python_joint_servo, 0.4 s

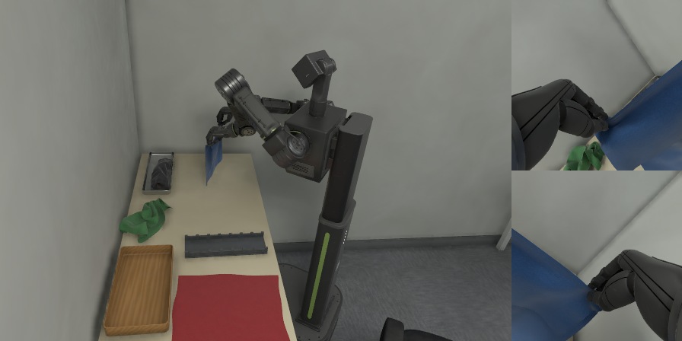R joints 55 53 -57 119 33 -55 47, 570 -142 255, 40 16 -90, 84 32 43, 0, tips 11 32 104, 17 42 105, 3 41 105, -11 39 102, -23 40 92. L joints 131 2 -136 125 56 -80 150, 495 54 255, 42 10 -90, -84 -32 -43, 0, tips 13 -32 105, 19 -41 105, 4 -41 105, -10 -38 102, -23 -40 92. Torso joints 736. Base. Camera -340 1353 1069, 36 -77 -52, -88 -46 7
right.servo_j([0.966, 0.922, -0.987, 2.086, 0.574, -0.957, 0.815])
right.gripper.move(0.000)
right.move_thumb(0.011, 0.032, 0.104)
right.move_index(0.017, 0.042, 0.105)
right.move_middle(0.003, 0.041, 0.105)
right.move_ring(-0.011, 0.039, 0.102)
right.move_little(-0.023, 0.040, 0.092)
left.servo_j([2.283, 0.035, -2.374, 2.184, 0.972, -1.390, 2.615])
left.gripper.move(0.000)
left.move_thumb(0.013, -0.032, 0.105)
left.move_index(0.019, -0.041, 0.105)
left.move_middle(0.004, -0.041, 0.105)
left.move_ring(-0.010, -0.038, 0.102)
left.move_little(-0.023, -0.040, 0.092)
torso.move(0.736)
base.move(0.000, 0.000, 0.000)

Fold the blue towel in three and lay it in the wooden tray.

right.servo_j([1.000, 0.733, -1.010, 2.191, 0.331, -1.280, 1.026])
right.move_thumb(0.016, 0.056, 0.092)
right.move_index(0.016, 0.026, 0.097)
right.move_middle(0.004, 0.033, 0.101)
left.servo_j([2.394, 0.275, -2.527, 2.348, 0.669, -1.296, 2.545])
left.move_thumb(0.016, -0.060, 0.091)
left.move_index(0.016, -0.025, 0.098)
left.move_middle(0.004, -0.034, 0.102)
